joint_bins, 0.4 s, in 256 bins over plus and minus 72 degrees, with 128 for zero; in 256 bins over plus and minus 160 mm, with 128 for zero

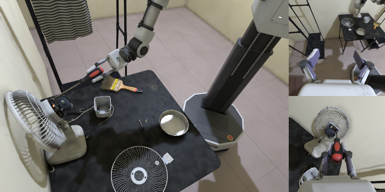R joints 109 50 76 -14 49 131, 650 -733 1052, 81 -54 -22, -30 -71 64, 25. L joints 151 46 120 60 -23 40, 546 273 1194, 51 -69 -51, -81 -58 -2, 96. Torso joints 797. Camera 1068 -445 1533, -63 -12 -77, -30 95 10

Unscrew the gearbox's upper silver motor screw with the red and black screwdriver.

126 127 124 129 126 127 2 128 127 128 129 128 128 255 128
